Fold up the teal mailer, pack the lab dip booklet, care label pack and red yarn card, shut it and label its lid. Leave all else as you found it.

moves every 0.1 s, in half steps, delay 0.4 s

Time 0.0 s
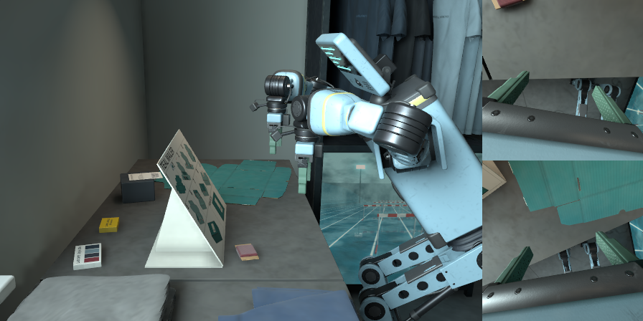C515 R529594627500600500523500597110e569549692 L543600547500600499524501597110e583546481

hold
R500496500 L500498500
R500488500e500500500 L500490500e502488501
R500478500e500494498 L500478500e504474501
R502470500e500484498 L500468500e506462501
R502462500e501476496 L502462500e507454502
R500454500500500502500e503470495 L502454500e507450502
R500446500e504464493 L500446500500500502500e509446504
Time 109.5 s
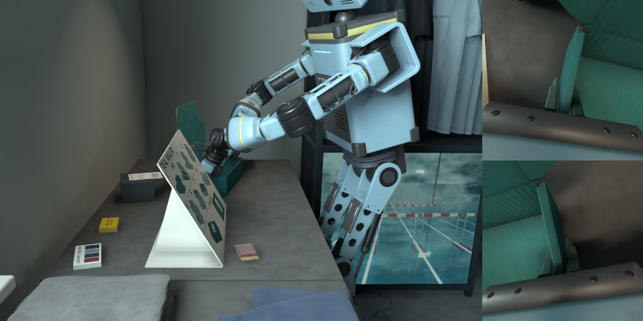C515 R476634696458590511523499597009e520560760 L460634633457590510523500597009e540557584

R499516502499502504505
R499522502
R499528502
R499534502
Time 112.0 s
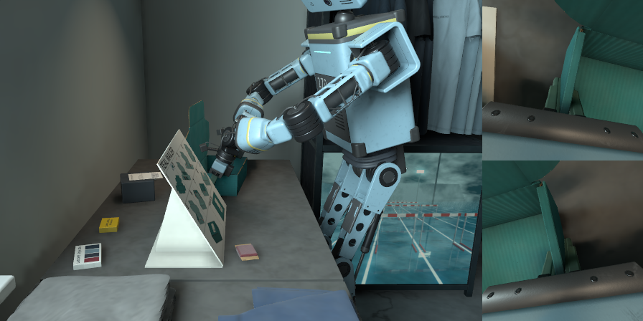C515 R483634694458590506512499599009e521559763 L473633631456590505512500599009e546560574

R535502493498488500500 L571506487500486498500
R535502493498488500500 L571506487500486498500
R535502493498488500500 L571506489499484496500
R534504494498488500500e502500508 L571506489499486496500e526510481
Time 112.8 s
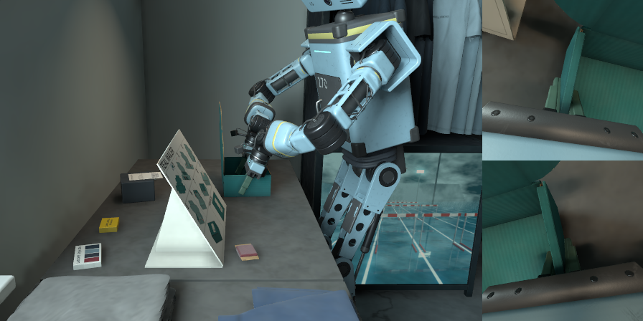C515 R499634691458591496488499599009e523560766 L505633627456590495488500599009e560565563

R519504495498494500500 L542508494
R506506499498500500525 L517510496500498498525
L505510497500500498500
R499506502
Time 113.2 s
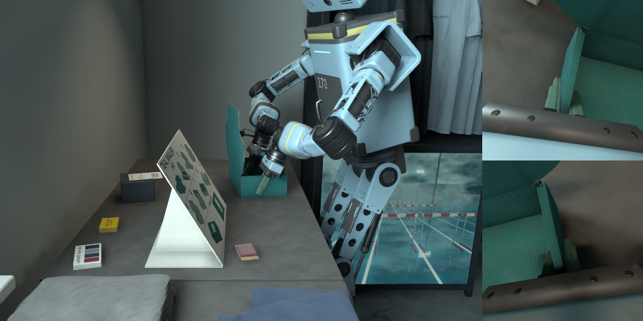C515 R506634689459591492478499598009e524561767 L517633626456590491479500598009e567569560

L501508498
R499502502500500502500 L501502498
R500474502 L501476498
R502444500499498502500e490476511 L499446496e490478486
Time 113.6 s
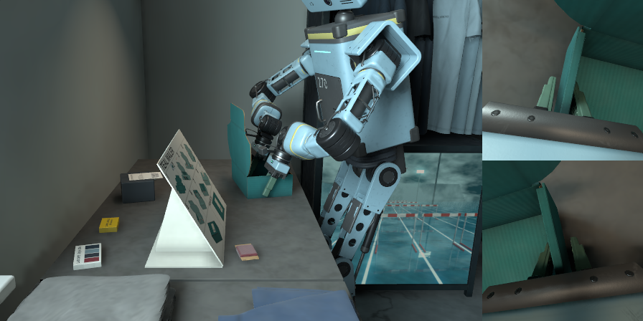C515 R507634688459591491478500598034e524561767 L519634626458590490477500597034e567569560

R501424498e486468512 L498426499e484470485
R504430499499500502500e488472509 L501430498e487474487
R502460500 L501460498
R500486500 L500486500
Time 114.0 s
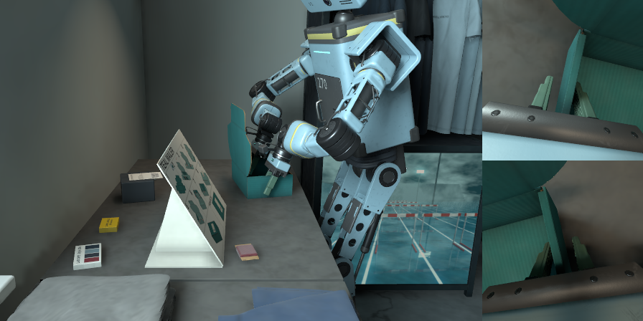C515 R507628688458590491478500597034e523559768 L520628625458590490477500597034e567567558

hold
hold
hold
hold
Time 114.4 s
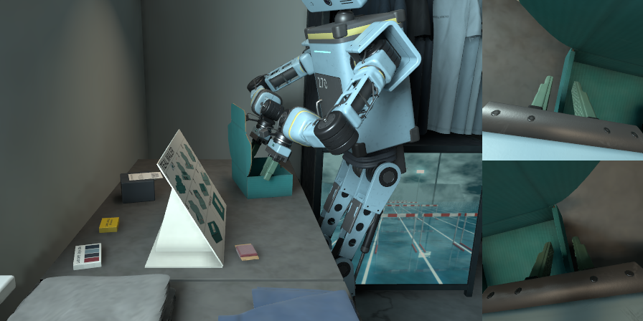C515 R507618688457590490478500597034e521555769 L520618625458590490478500597034e565564556

L500500500
hold
L500500502
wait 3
R500464502 L500522500
R498426509501506498500 L500544500
R488408528502520489500e483454516 L500552500
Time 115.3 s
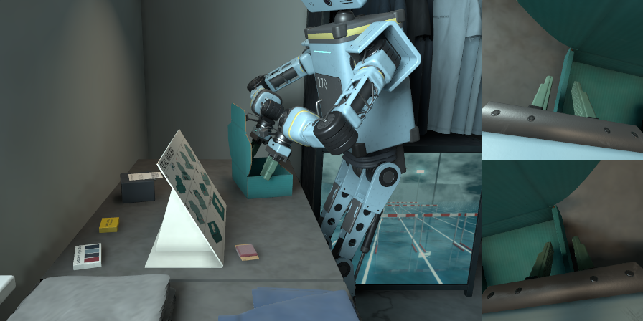C515 R507618688457590490478500597034e521555769 L520618625457590490478500597034e565564557

R483406547501536479540e488444526 L500546498500500500466
R479402559500542475540e493442532 L500528498
R478402563498544476540e500444535
R476406563498544476530e505446538 L502504500
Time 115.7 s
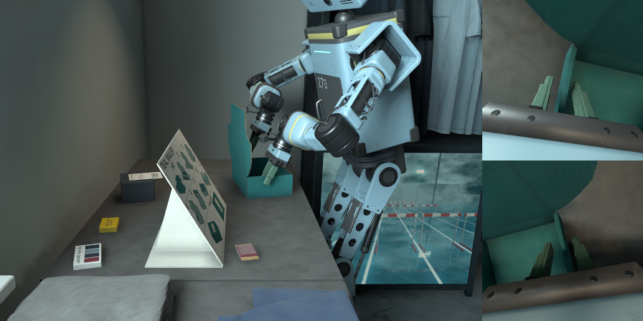C515 R506605691460591493484500599034e519549771 L520626625458590490478500597034e566566558

R470406563496544476500e507446537
R457414562495540479500e510450535
R443422563496536483500 L501502498
R431430562494530485500 L502502481
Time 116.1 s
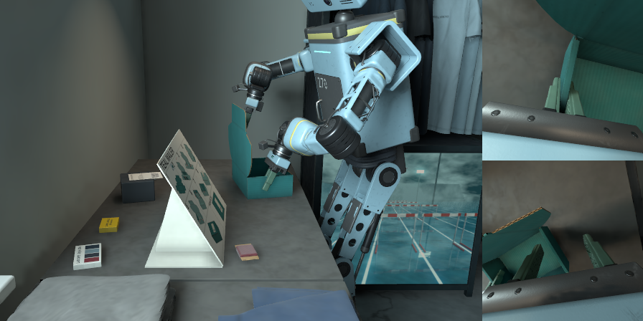C515 R500582706478597504520501598085e519537779 L519629625457590490478500597009e567567558

R424438560492526485500 L502500458
R420440561493526487500 L501500436500500500500e528466452
R420442561493526489500e496460501 L500500424
R421444558493526489500e493454496 L500500416500502500500
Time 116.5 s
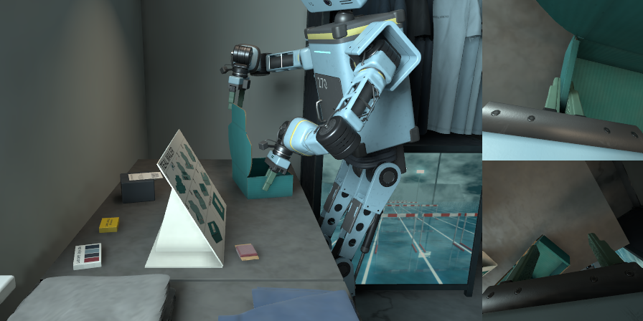C515 R489567717491599504542501591085e521528786 L520629624457590490478500598009e568567557

R420444559493526489500e487458487 L503500411
R420442559492524492500e485454481 L502500407500502500500
R422446560492524492500e481456474 L502500407
R427448555492524492500e480452468 L502500413
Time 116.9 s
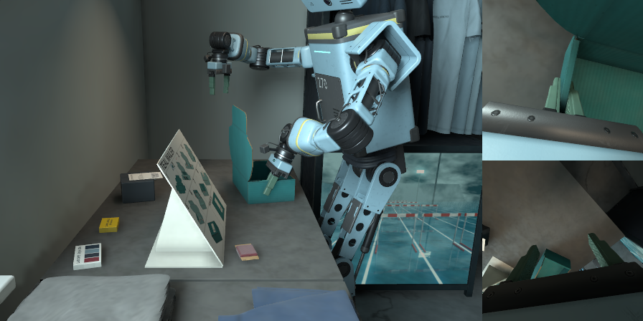C515 R472554730501600499560501580085e521520787 L520629608457590491479500598009e575559546

R436458549494520491500e476456459 L502502423500502500500
R449464537497516495500 L500500424
R473482517 L500500416
R493498504 L501502411500502500500
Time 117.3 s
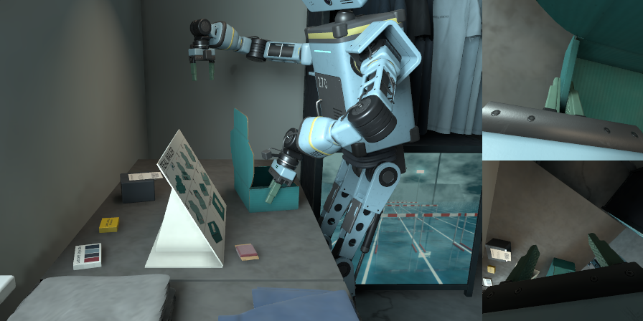C515 R455542743508599491573501568085e517510781 L521629588457590491480500598009e586548536

R500502500500500502500 L504502413
L503502417
L502502423500500500500
L502502432
